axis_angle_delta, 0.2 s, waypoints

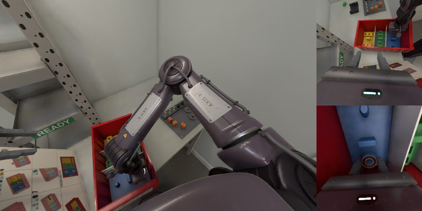R 291 -7 36, 1 -9 -100, 100 3 1, 46. L 423 260 335, 22 -60 -77, -97 -7 -23, 50. Base. Head -24 45. Camera 129 -31 644, 64 -29 -71, -41 -91 0

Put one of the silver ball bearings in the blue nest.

right position: 0.0 0.0 -1.3; gripper: 3.6
left position: 0.0 0.0 0.0; rotation: 1.00 0.03 -0.08 0.1
base: 0.0 0.0 0.0
head: 0.1 0.0
